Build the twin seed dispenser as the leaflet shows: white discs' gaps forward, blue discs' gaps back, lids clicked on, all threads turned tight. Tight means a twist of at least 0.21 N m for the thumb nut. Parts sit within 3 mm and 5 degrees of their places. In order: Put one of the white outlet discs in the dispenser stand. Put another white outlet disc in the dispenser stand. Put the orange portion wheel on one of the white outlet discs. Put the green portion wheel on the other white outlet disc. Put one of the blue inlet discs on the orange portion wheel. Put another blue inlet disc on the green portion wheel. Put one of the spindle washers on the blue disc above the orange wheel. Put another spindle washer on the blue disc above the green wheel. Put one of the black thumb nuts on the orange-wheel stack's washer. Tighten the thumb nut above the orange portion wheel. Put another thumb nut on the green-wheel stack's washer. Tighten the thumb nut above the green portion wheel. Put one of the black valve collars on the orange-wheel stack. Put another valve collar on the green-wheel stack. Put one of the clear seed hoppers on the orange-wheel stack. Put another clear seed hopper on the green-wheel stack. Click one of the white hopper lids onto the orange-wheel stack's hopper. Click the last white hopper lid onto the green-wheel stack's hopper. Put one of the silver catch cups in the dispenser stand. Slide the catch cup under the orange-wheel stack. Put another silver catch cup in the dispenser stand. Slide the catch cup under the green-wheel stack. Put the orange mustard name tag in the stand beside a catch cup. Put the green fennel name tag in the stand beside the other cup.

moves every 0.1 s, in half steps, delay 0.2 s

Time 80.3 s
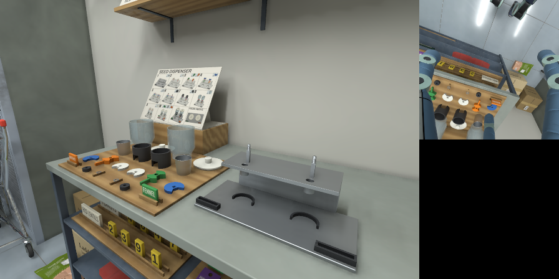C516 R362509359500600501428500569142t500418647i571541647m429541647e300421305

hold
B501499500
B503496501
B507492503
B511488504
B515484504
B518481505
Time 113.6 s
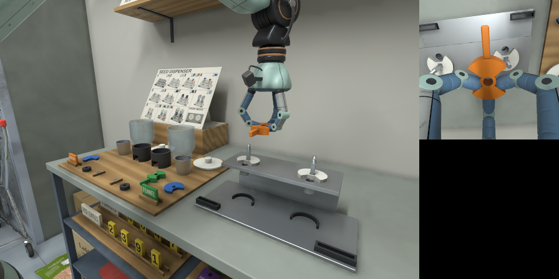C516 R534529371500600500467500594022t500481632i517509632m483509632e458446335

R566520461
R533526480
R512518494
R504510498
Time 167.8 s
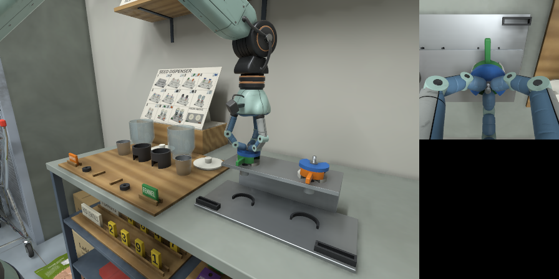C516 R522543377500600500457500591009t500487633i510505634m489506632e454444338

hold
Rt500502498i498498498m502499498
Rt500500501i499500500m501500500
Rt500498500i502501500m498501500
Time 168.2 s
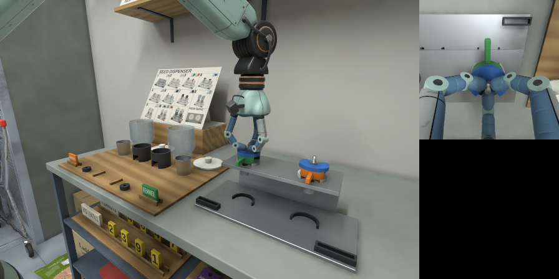C516 R522543377500600500457500591009t500487633i510505634m488505632e454444338

Rt500495500i504502500m496502500
Rt500490499i511506499m491506500
Rt500488500i512507499m490507500
hold
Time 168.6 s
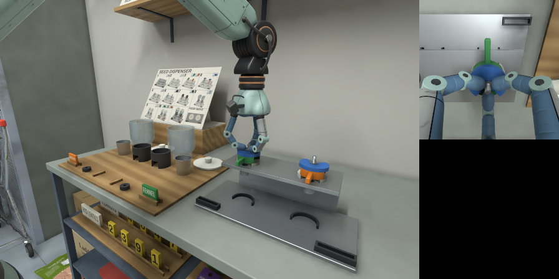C516 R522543377500600500457500591015t500483633i513507634m486507632e454444338

Rt500496500
Ri501501500
hold
hold
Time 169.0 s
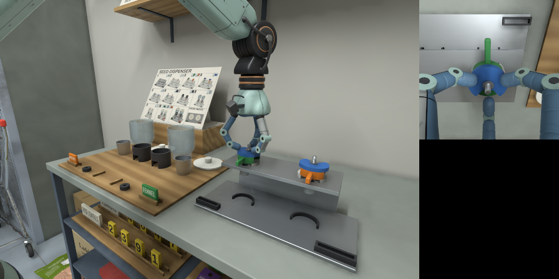C516 R522543377500600500457500591037t500473633i523513633m477513632e454444338

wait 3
R500486500
R500462500
R488454503500498500500
R467466510500492500500
R440488522500486500500
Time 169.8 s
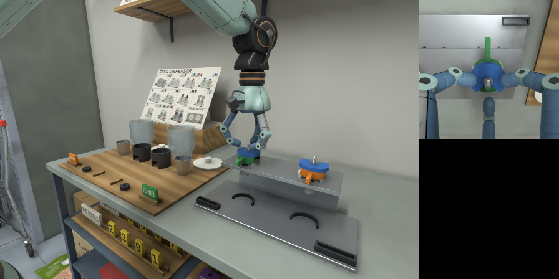C516 R522539378500600500457500591037t500473633i523513633m477513632e453443337

R410510531500480500500
R390524536500474500500
R385528537500474500500
R385528537499474502500
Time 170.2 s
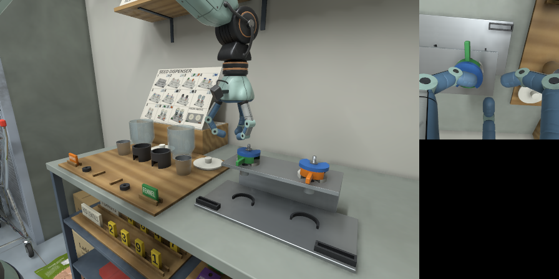C516 R510536382501600500449500586037t500473633i523513633m477513632e445438337

R388526536499474502500
R386528538499474502500
R386528538502474501500
R386528538502474501500
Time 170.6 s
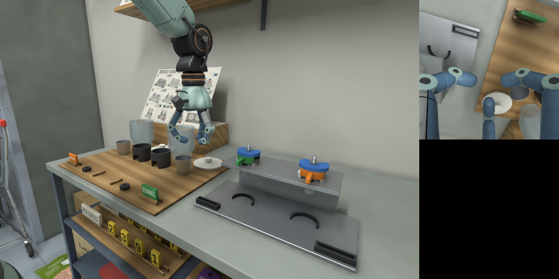C516 R485542389501600500433501574037t500473633i523513633m477513632e434433337

R388528536500474503500
R385528537500472503500
R386528538500472503500
R388528539502474501500
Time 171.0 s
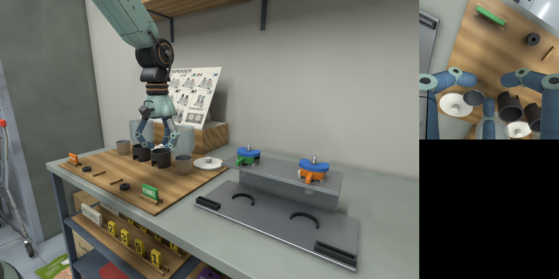C516 R460549397501600500420501559037t500473633i523513633m477513632e426431339

R386528538500474500500
R384528538499474502500
R384530538500474503500
R388528539500474503500
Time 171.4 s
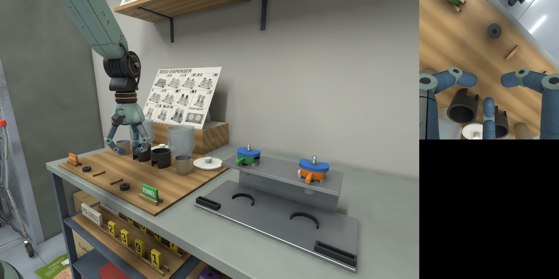C516 R435555405501600500409501542037t500473633i523513633m477513632e419432345

R389528538502474501500
R390528536502474501500
R397526534500476503500
R417526529500482503500
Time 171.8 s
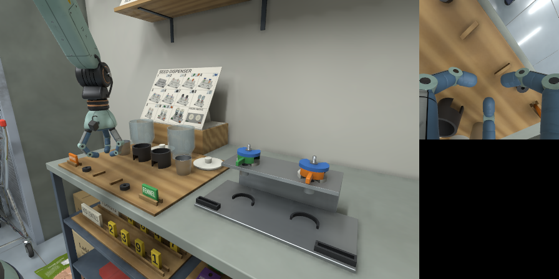C516 R410561414501600500403501523037t500473633i523513633m477513632e411436354

R454526517502490501500
R482520506502496501500
R494510501
hold
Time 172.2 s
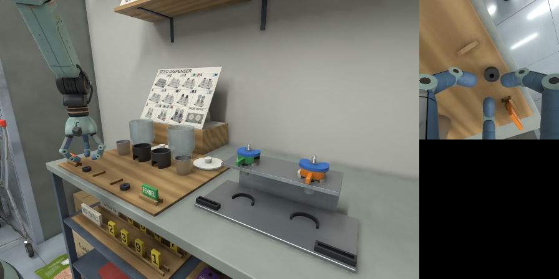C516 R393567419501600500400501509037t500473633i523513633m477513632e404441361

hold
hold
hold
R501516498
R501534498
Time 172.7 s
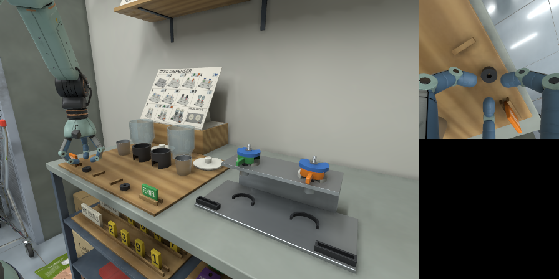C516 R392568419500600500400500509037t500473633i523513633m477513632e404442362

R501542498
R500536500
R500522500
hold
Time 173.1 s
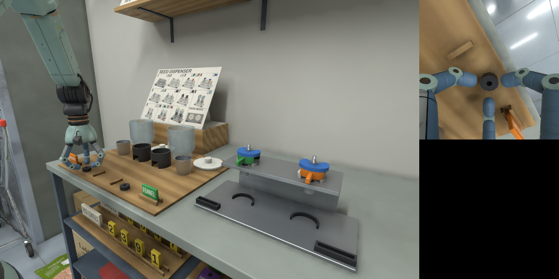C516 R392574419500600500400500509037t500473633i523513633m477513632e403445365

hold
hold
Rt500506500i496498500m504498500
hold
Rt500505500i496498500m504498500
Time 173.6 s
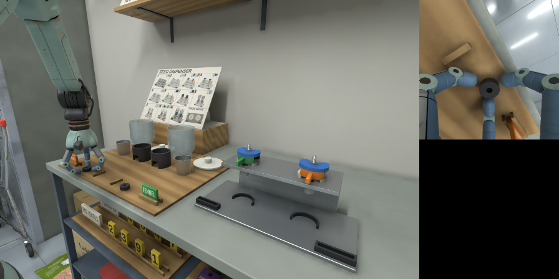C516 R392576419500600500400500509037t500473633i523513633m477513632e403446367

Rt500503500i496498500m504498500
Rt500503500i496498500m504498500
Rt500503500i496497500m504498500
Rt500499499i499499499m501500499
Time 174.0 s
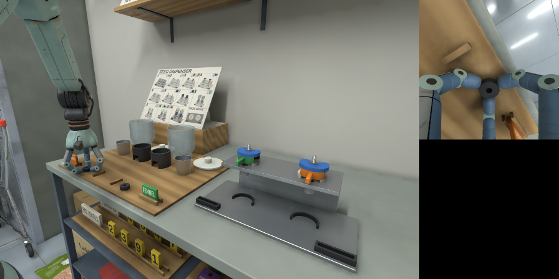C516 R392576419500600500400500509027t500479633i518511633m481511632e403446367

Rt500502498i495497497m505498497
Rt500506495i491495493m508495494
Rt500508495i489494492m510494493
Rt500507496i490495493
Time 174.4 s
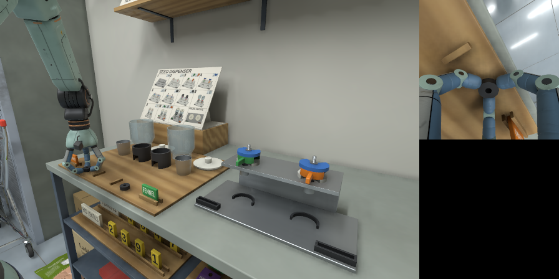C516 R392576419500600500400500509024t500480633i517510633m483510632e403446367

Ri491495495m509495495
R501484498
R507458498
R529438489
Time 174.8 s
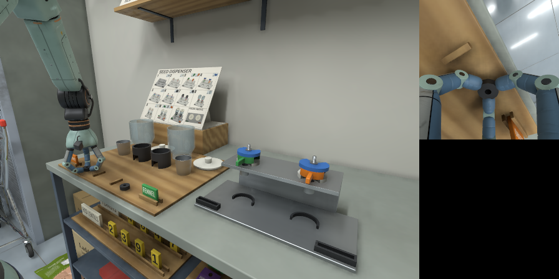C516 R392576419500600500400500509021t500481632i516509631m484509631e403446367

R560432476
R587438464
R603452459
R610466457
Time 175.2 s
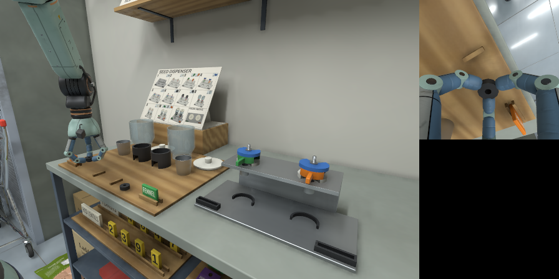C516 R398565417500600500400500509021t500481632i516509631m484509631e407439358

R614472455
R615476453
R617476454
R617478454
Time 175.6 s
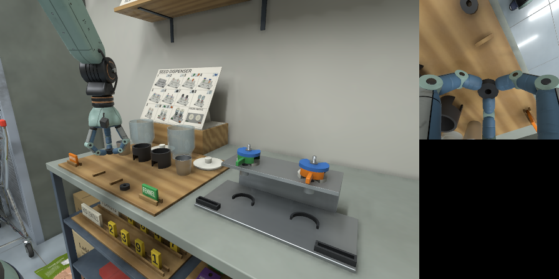C516 R422556407500600501400500509021t500481632i516509631m484509631e415432346

R614478455498500499500
R615478453
R615476453
R616476456
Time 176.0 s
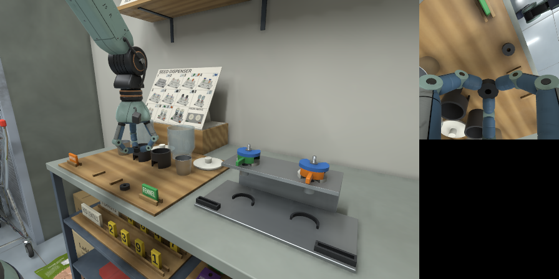C516 R447551398500600501400500509021t500481632i516509631m484509631e422430339

R614478455
R617478454
R617478454498500499500
R617478454
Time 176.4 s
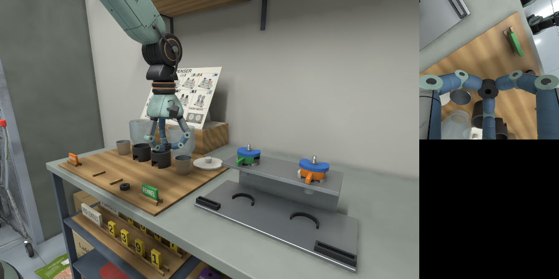C516 R472546388500600501400500509021t500481632i516509631m484509631e429430335

R616478456
R613478456
R615478453
R615478453
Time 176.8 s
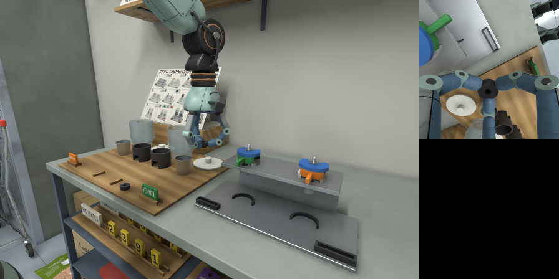C516 R497541378500600500400499509021t500481632i516509631m484509631e438433334

R617478454
R616478456
R613478456
R609482455
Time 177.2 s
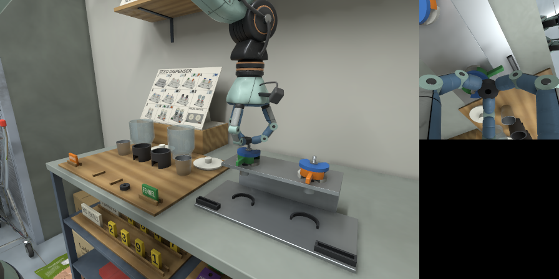C516 R522536368500600500400500509021t500481632i516509631m484509631e451440333

R606486456
R583498466i492494495m509494495
R548514481
R521518493
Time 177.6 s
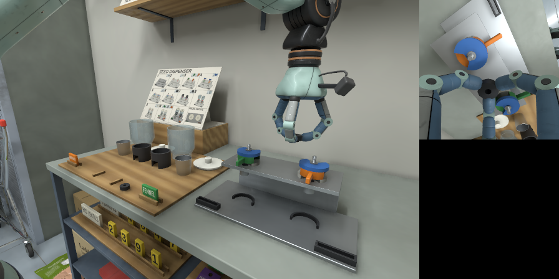C516 R546532358500600500400500509021t500481632i516509631m484509631e467451330

R508512499
hold
hold
hold
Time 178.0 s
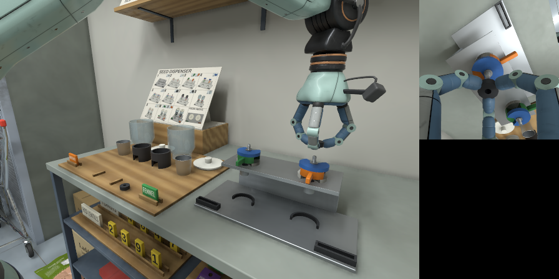C516 R553534356500600500400500509021t500481632i516508632m484509632e472457330

hold
R500504500
R500508500501500498500
R500510500
R500510500501500498500
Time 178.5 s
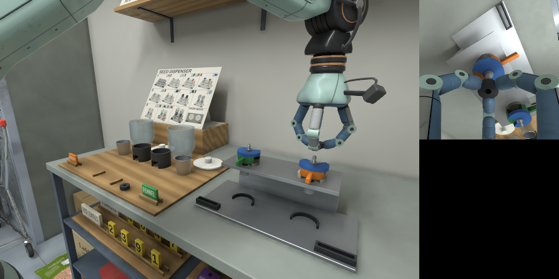C516 R553535356501600500400501509021t500481632i516508632m484509632e472457330

R500512500503500500500
R500512500
R500510500
R500510500
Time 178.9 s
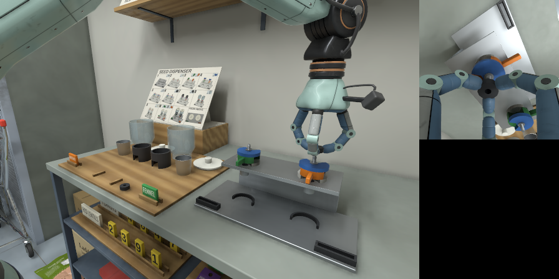C516 R553538356501600501400501509021t500481632i516508632m484509632e472457329

R499510502
R500510500m508493494
R500512500
R500512500
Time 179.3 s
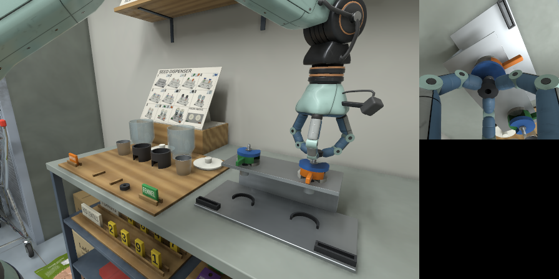C516 R553540356501600502400501509021t500481632i516508632m484509632e472457330

R500510500
hold
hold
R500502500500548500500
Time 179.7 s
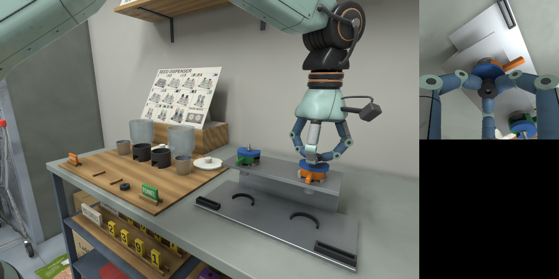C516 R553542356501600502400501509021t500481632i516508631m483508631e473458330

R500502500500596500500t500505498i493496496m508495495
R500502500502616501500t500506497i492495495m509494494
R500502500502616501500t500507496i490494494m510493493
R500502500502616501500t500508496
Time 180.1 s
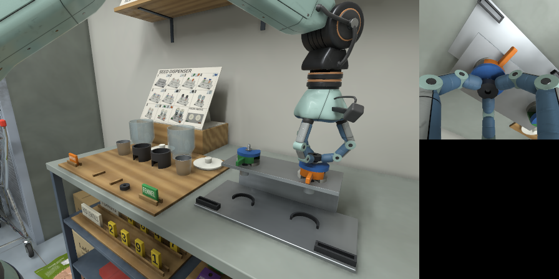C516 R553542356502600501414501551021t500480632i516508631m483509631e472457330

R502502501502614501500m511493492
R502502501502616501500
R500500500502616501500
R501500498502616501500
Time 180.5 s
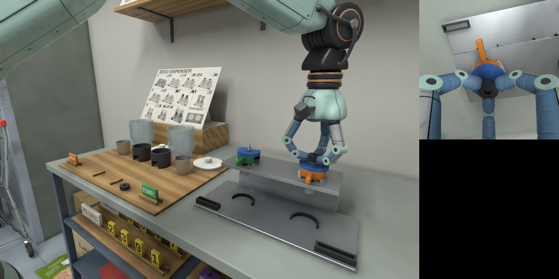C516 R553542356502600501484499599021t500481632i516508631m484509631e472458330

R501502498502616501500
R500502500502616501500
R500500500502616501500
R500500500500616500500
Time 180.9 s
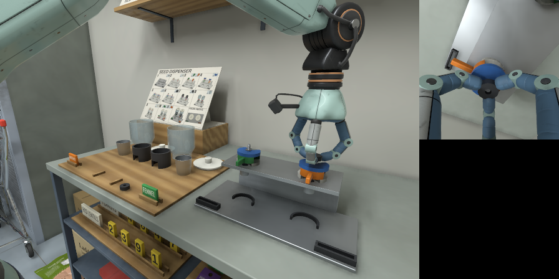C516 R554542356501600501566499576021t500481632i516508632m484509631e473458330

R500502500500618500500
R500502500500614500500i489494493m510492493
R500500500502616501500
R500502500502618501500
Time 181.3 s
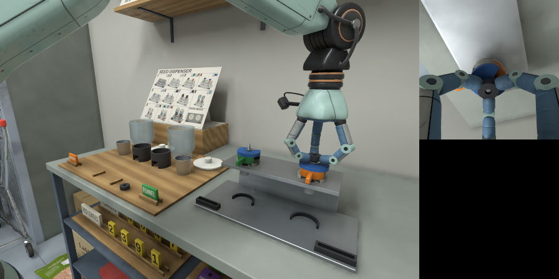C516 R554542356501600501600499499021t500481632i516508632m484509631e473459330

R498502499500618500500
R498500499500616500500
R500502500500616500500
R500502500500616500500
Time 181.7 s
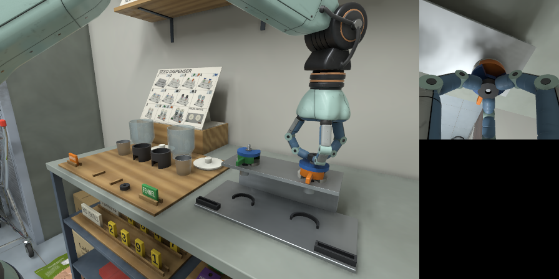C516 R554542356500600501564500423021t500481632i516508632m484509631e473459330

R499500502500618500500
R499502502500616500500
R499502502500614500500
R499500502500614500500
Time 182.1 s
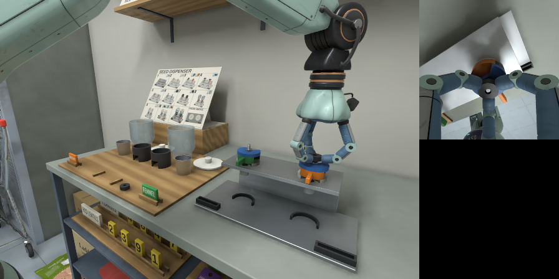C516 R554542356500600501481501402021t500481632i516508631m484509631e473459330

R500502500500608500500
R500502500500570500500
hold
hold
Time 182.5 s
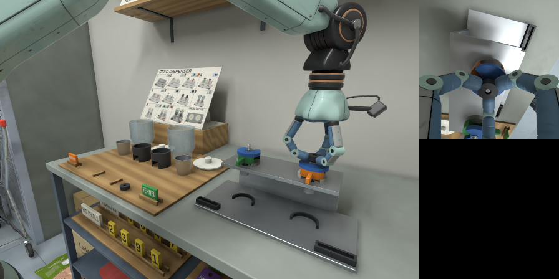C516 R553542356501600501417501444021t500481632i516508631m484509631e473458330

hold
Rt500504498i495497497m505495497
Rt500501500i499500500m501500500
Rt500498500i502501500m498501500
R502502501t500496500i503502500m497502500
hold
Ri502501500m498501500
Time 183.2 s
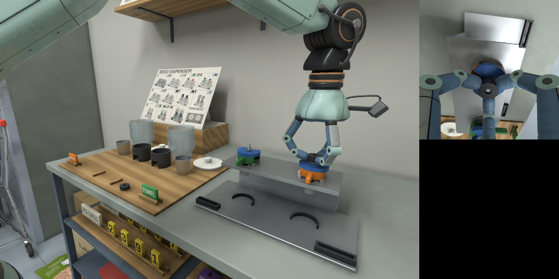C516 R554542356501600501415501448025t500479632i517509632m482510632e473458330

Ri502501500
hold
R500500500500474500500i501501501m499501501
R500500500500428500500t500499501i501501501
R500500500498394499500
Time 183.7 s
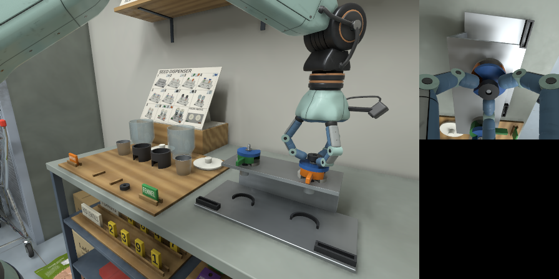C516 R554542356501600501415501448030t500476632i520511632m480511632e473458330

R500498500498384499500
R500498500500384500500
R500500500500384500500
R500500500500384500500
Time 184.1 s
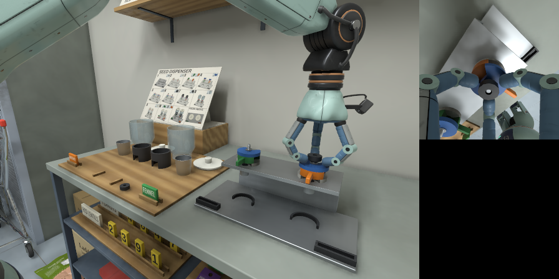C516 R554542356501600501468501405032t500475633i521512633m479512632e473458330

R499500502500382500500
R500500500500382500500
R500500500500380500500
R500500500500380500500
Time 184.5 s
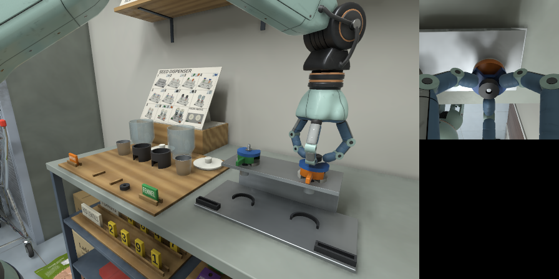C516 R554542356501600501551500414032t500475633i521512633m479512632e473458330

R500500500500382500500
R500500500498382499500
R500500500498380499500
R500500500500382500500
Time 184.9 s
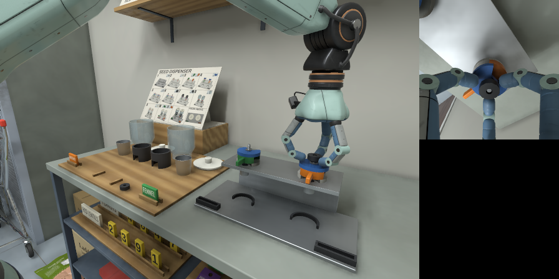C516 R554542356501600501599500485032t500475633i521512633m479512632e473458330

R500500500500382500500
R500500500500384500500
R500500500500382500500
R500500500498382499500
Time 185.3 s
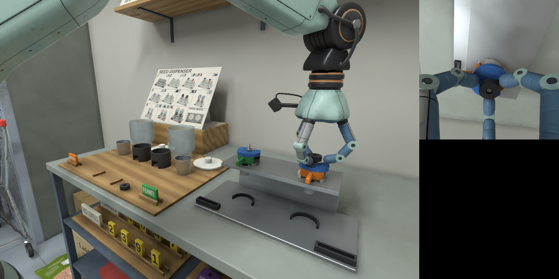C516 R554542356501600501574499567032t500475633i521512633m479512632e473458330

R500500500498382499500
R500500500500380500500
R500500500500382500500
R500500500498382499500
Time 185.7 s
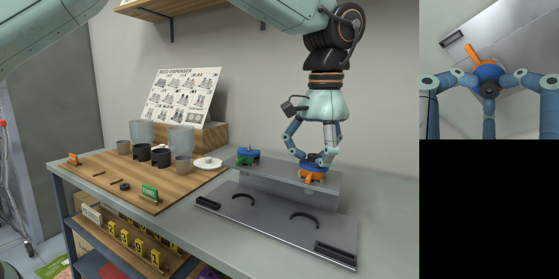C516 R554542356501600501495499600032t500475633i521512633m479512632e473458330

R500498500498382499500
R500500500500382500500
R500500500500382500500
R500500500500410500500
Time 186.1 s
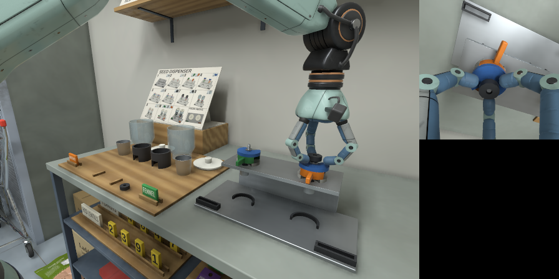C516 R554542356501600501420500559032t500475633i521512633m479512632e473458330

R500500500500456500500
R500500500
hold
hold
